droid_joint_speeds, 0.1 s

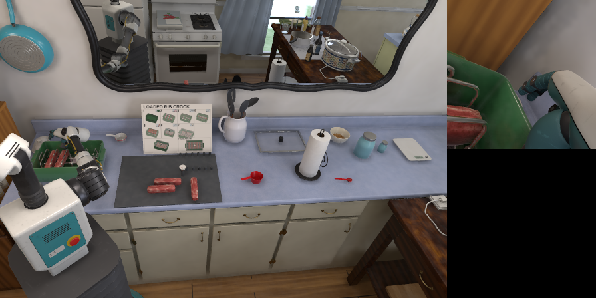R joints 47 16 53 50 -46 -43, 731 -304 93, 44 16 -88, 83 30 47, 90, tips 15 -6 124, 24 99 126, 6 99 125, -10 40 66, -21 39 59. Torso joints 446. Base. Camera -816 74 1312, 48 -57 -66, -72 -69 7

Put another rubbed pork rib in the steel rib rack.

[-0.10, -0.01, 0.17, -0.07, -0.02, 0.10, 0.06, 0.000, 0.000, 0.000, 0.000, 0.000, 0.000, 0.000, 0.000, 0.000, 0.000, 0.000, 0.000, 0.000, 0.000, 0.000, 0.000, 0.000, 0.000, 0.00]
